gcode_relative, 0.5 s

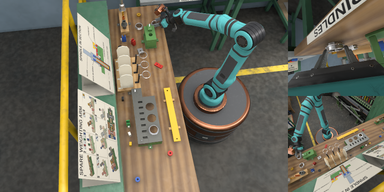R 206 -605 845, 44 -66 -60, 83 56 0, 52. Camera 975 458 2227, -24 -38 -89, -85 53 0

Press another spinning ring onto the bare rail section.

G91 G1 X-0.2 Y3.9 Z24.3 A0.0 B0.0 C0.0 S42.1
